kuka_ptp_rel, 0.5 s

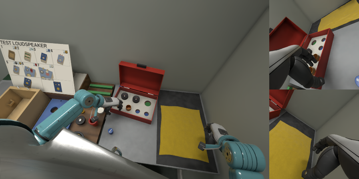R joints -7 12 -13 124 -3 -76 20, 378 -205 153, 0 0 -100, 100 -4 0, 65, tips 15 7 124, 21 87 126, 4 87 125. L joints -11 29 -4 109 42 -57 -26, 356 266 91, 0 0 -100, -82 57 0, 47, tips 15 -15 124, 21 -78 125, 4 -78 126. Torso joints 410. Base. Head 24 53. Camera 106 30 719, 56 24 -79, 40 -92 0

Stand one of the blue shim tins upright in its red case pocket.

R: PTP_REL {A1 0.11, A2 -0.04, A3 -0.03, A4 -0.21, A5 -0.01, A6 0.04, A7 0.00}
R: GRIP(65.2)
L: PTP_REL {A1 -15.96, A2 -2.40, A3 -0.09, A4 4.60, A5 -5.07, A6 10.87, A7 -1.60}
L: GRIP(47.9)
